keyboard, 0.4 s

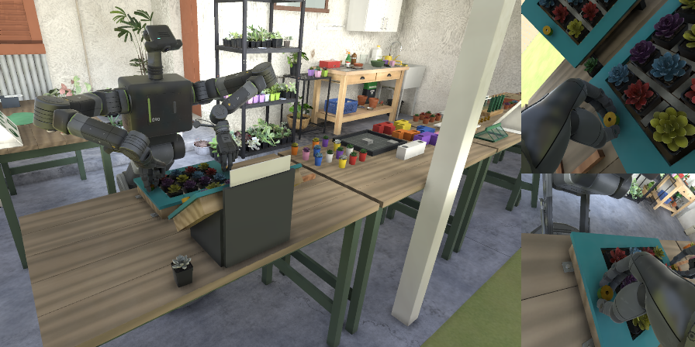R -381 554 1081, 0 100 0, 13 0 99, 17, tips 14 30 124, 24 62 125, 6 62 124, -10 40 59, -21 40 53. L -132 552 1270, 0 100 1, -44 -1 90, 17, tips 16 -30 125, 24 -63 125, 6 -62 125, -10 -40 59, -21 -40 53. Base. Camera 627, 1 41 91, 100 -3 0

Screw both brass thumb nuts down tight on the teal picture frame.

R> r1 e32 x15 thumb 0 1 0 middle 0 0 1 ring 0 1 -2 little 0 1 -1 L> a1 w1 e32 x15 thumb -1 1 1 ring -1 -1 -1 little 0 -1 -1
